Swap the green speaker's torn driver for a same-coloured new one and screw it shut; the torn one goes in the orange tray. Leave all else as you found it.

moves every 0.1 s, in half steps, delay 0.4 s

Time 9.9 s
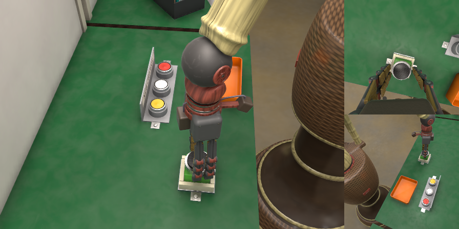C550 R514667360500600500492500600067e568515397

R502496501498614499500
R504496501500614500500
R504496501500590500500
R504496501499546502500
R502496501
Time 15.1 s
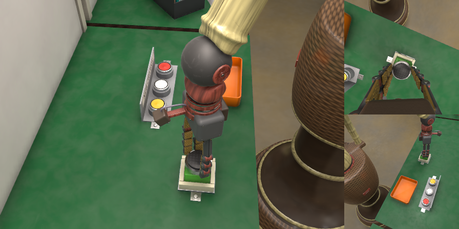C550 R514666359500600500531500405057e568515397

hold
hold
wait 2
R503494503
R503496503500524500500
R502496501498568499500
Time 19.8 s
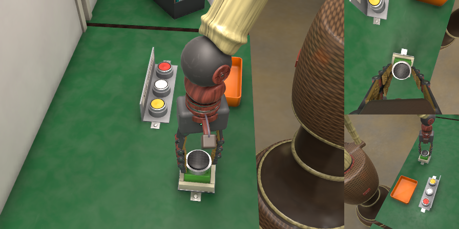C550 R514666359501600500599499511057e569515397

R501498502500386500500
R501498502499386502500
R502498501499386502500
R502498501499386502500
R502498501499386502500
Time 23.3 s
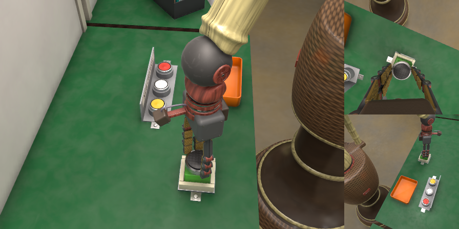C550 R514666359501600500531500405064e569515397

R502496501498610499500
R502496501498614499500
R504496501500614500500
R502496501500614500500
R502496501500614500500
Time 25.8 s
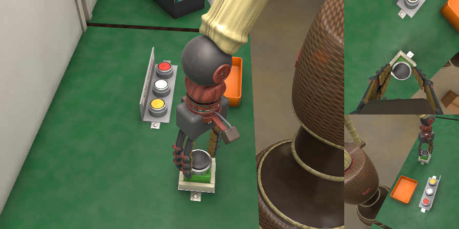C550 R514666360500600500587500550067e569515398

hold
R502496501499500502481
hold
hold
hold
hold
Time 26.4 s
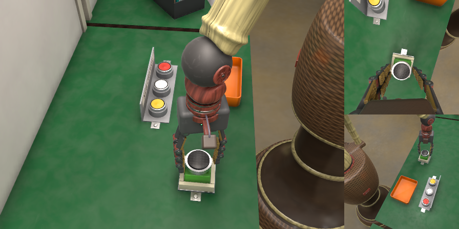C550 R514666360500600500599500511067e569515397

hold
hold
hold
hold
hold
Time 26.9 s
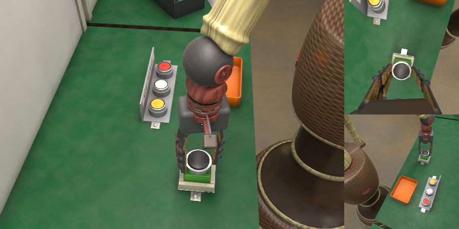C550 R514666359500600500599500511058e569515397

R501498502500492500500
R501498502500454500500
R502498501500412500500
R502498501500390500500
R502498501500386500500
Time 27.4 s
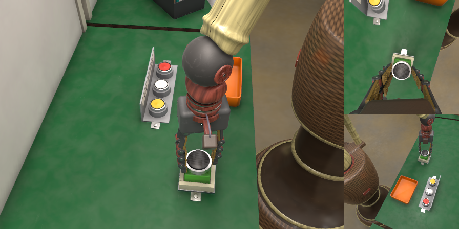C550 R514666359500600500599500511057e569515397

R502498501502384501500
R502498501502384501500
R502498501502384501500
R502498501499386502500
R502498501499386502500
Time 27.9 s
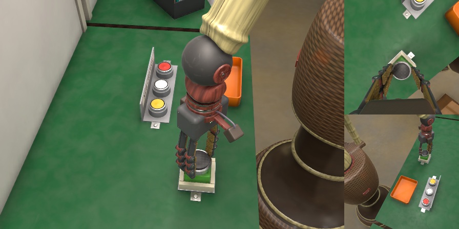C550 R514666360500600500568500573057e569515398

R502498501501384502500
R502498501501384502500
R502498501501386502500
R502498501501386502500
R502498501501386502500
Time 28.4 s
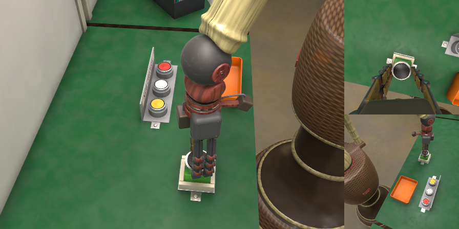C550 R514666360501600499473501596057e569515398

R502498501501386502500
R504498501499386502500
R504498501499384502500
R504498501499384502500
R504498501499386502500
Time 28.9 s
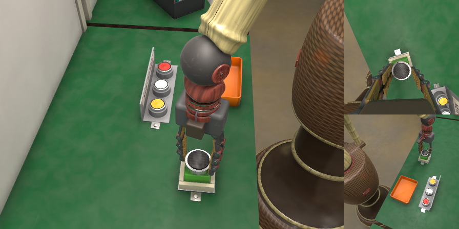C550 R514666360501600500404501527057e569515398

R504498501499386502500
R504498501499386502500
R504498501499386502500
R504498501499386502500
R503498503500392500500
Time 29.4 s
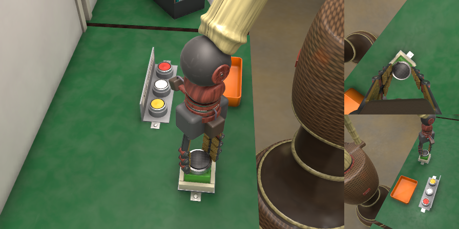C550 R514666359501600500427501432057e569515398

R501498502500430500500
R502498501500472500500
hold
hold
R504498501499502502510
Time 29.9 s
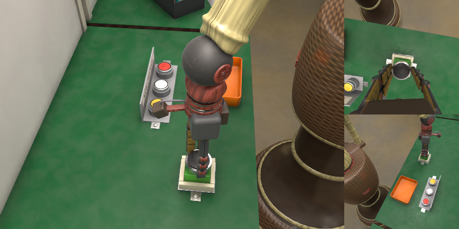C550 R514666359500600500518500402057e569515398

R504498501499500502507
hold
hold
hold
hold
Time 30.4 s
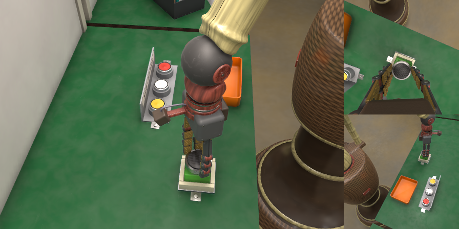C550 R514666359500600500530500405057e569515398

R501494502
R501486502
R502478501
R502476501
R504480501
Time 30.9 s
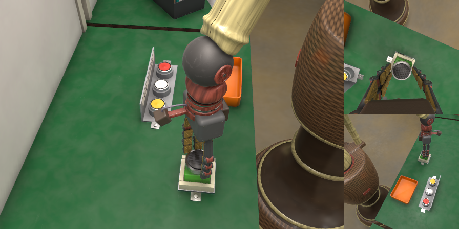C550 R514666359500600500531500405064e569515398

hold
hold
R502496501
hold
hold
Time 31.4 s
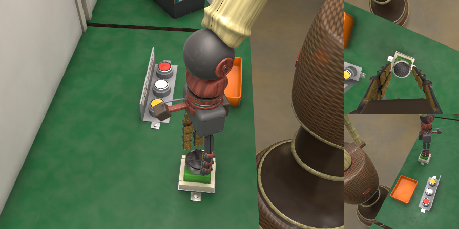C550 R514663360500600500531500405064e571513399

R502496501
R502496501500500500491
hold
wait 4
R502500501
R502504501
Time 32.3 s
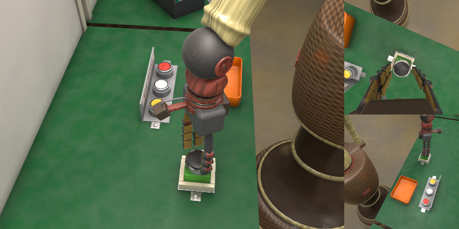C550 R514662360500600500531500405064e571513399

R504506501
R504506501
R504504501
hold
hold
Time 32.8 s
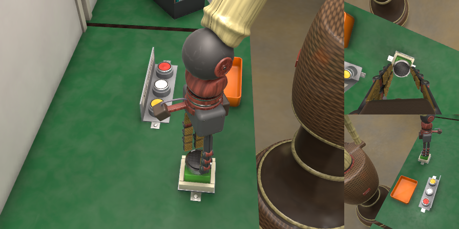C550 R513663359500600500531500405055e571513398

R503504503500500500490
R503504503500500500490
R503504503500500500490
hold
hold
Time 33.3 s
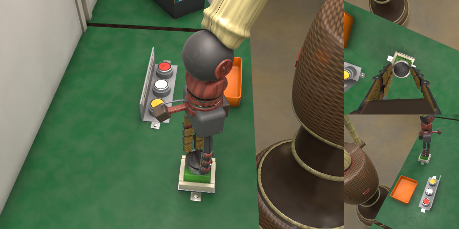C550 R514664359500600500531500405055e570514398

R504504501500500500492
hold
hold
hold
hold
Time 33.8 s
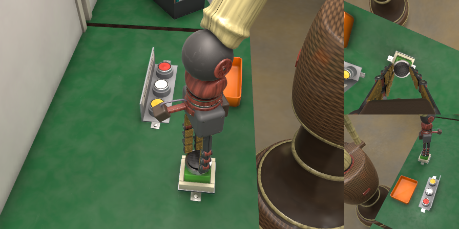C550 R513663360500600500531500405048e570514398

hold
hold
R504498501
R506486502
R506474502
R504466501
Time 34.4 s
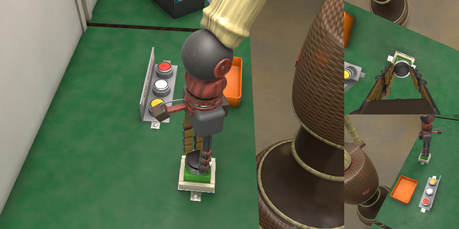C550 R513663360500600500531500405047e570514398

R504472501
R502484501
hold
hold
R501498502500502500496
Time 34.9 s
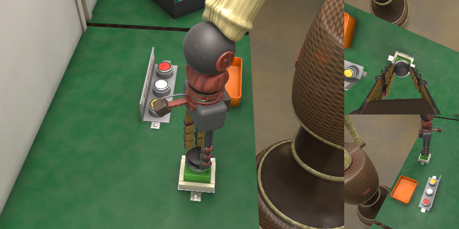C550 R514659360500600500531500405048e572511399

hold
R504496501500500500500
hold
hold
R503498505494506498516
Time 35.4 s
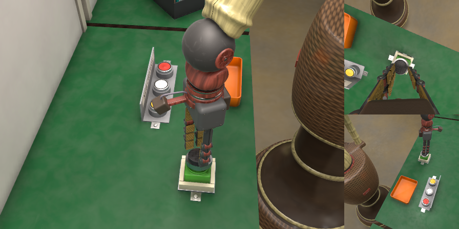C550 R514658360500600500530500405040e572511400

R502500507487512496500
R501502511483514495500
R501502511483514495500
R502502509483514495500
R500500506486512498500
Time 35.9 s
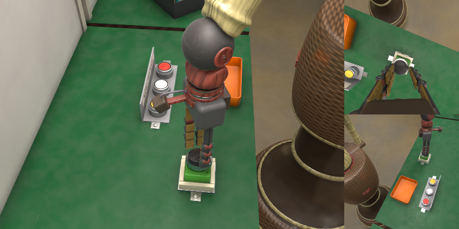C550 R514659360501600498528498404049e572511400

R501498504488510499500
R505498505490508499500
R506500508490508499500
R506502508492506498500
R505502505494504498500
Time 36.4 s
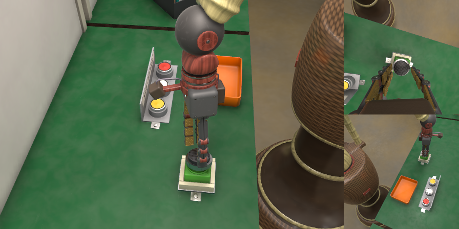C550 R513660362503599484516483403058e571511406

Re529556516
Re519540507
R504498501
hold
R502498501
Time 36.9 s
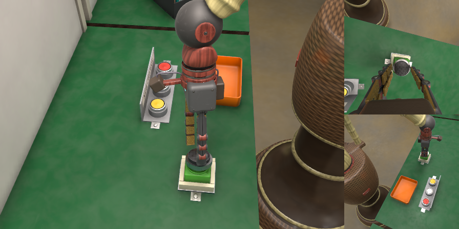C550 R513660363503597476510476403058e583525415

R502502499
R505508497
R505510497
R504506499
Re506530502
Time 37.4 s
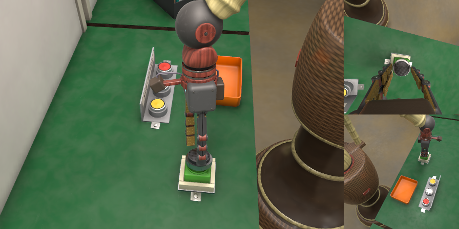C550 R514661362503597476510476403058e584526416

hold
hold
Re501518498
Re499516498
Re501518498
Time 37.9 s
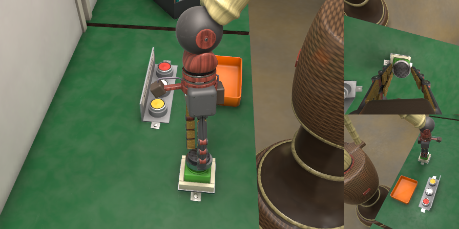C550 R514663362504597477510476403058e584528416

R504496501500500500483
hold
hold
hold
hold
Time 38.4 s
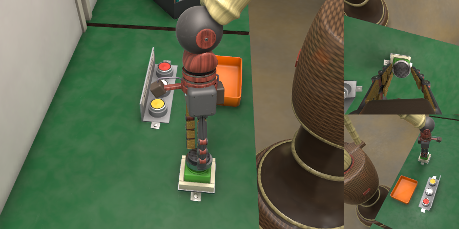C550 R514663362504597476510476403058e584529416

hold
hold
hold
hold
R502496501500500500490
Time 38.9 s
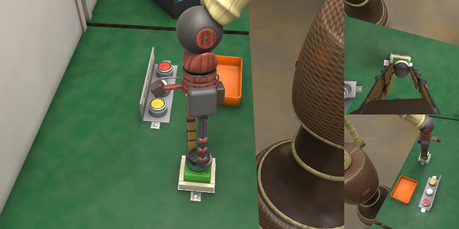C550 R514663362504597477510476403048e584529416

hold
hold
hold
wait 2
R501494502
R501490502
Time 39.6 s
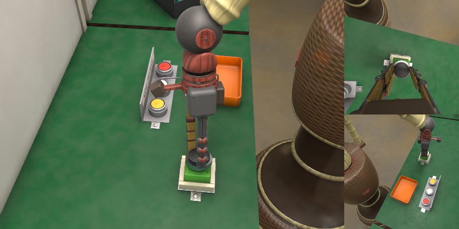C550 R514663362504597477510476403047e584529416

R503484505
R503480505502500501500
R502476501510502501500e501496490
R500474494520504503500e500498477
R498476491526510503500
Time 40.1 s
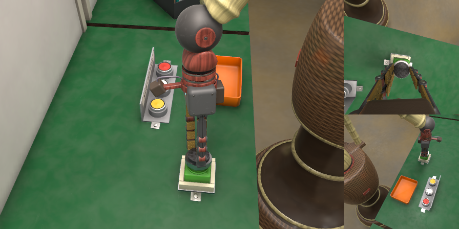C550 R514662362504597477510476403047e584529416

R498478493526514503500
R501486496522516502500
R501488498516516502500
R502492501
R501492502502504501500
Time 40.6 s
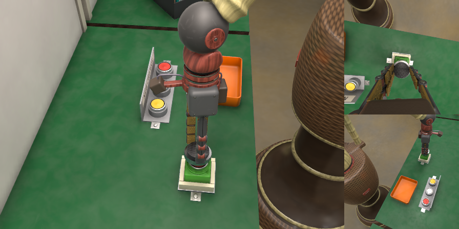C550 R513657361501600490506490401047e586527413

hold
hold
hold
R483498493500510500500
R462496486500520500500
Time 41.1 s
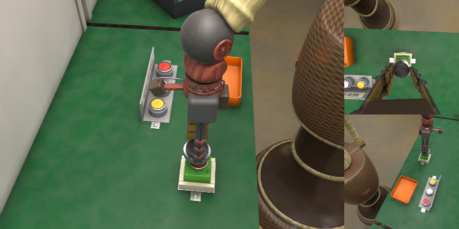C550 R513655361500600500497500400047e585526409

R433496473500530500500
R416500467499536502500
R413512468499540502500
R424532473498540501500
R450560480497534503500
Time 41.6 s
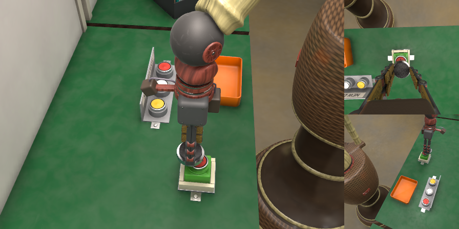C550 R508655359501600500488500401047e582528408

R472582488499526504500
R491580495499516504500
R498560499
R501538502
R503526503
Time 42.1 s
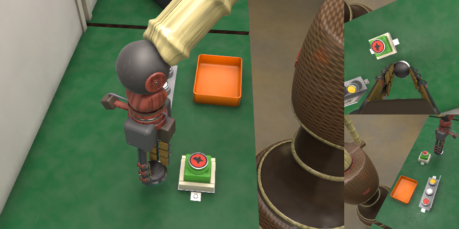C550 R489665351501600500456501410047e567541400

R504512501
Re495524495
hold
hold
R504502501500500500516
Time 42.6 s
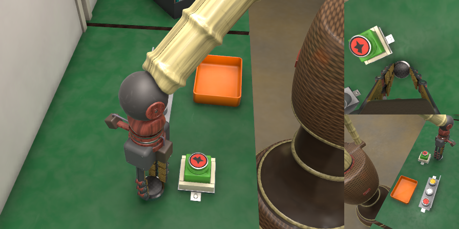C550 R487678351500600500452500412047e563550398

hold
hold
hold
hold
hold
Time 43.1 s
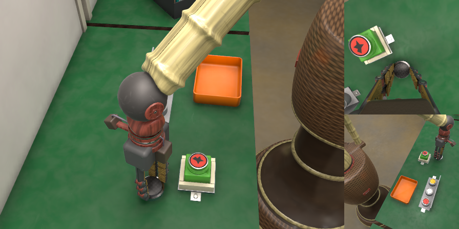C550 R487678351500600500452500412047e563551398

hold
R506498502
R506494502
R506480502
R504460501
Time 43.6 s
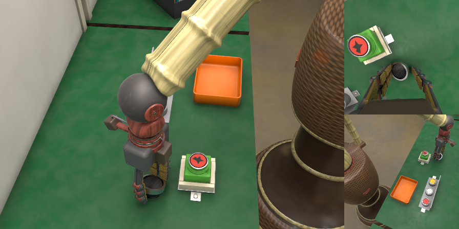C550 R487678351500600500452500412063e563551398

R506428502
R513410504500502500500
R532412511500510500500e527452514
R553432517500518500500e541456517
R576460525501528498500
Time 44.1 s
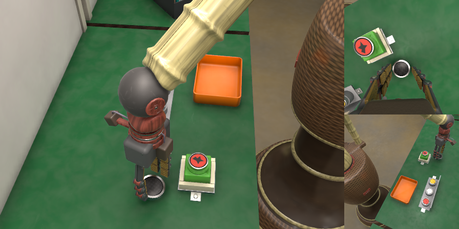C550 R488675351500600500452500412063e564548398

R590482529501536498500
R592502529501540498500
R582512527501542498500
R555522517501542498500
R527532507501540498500
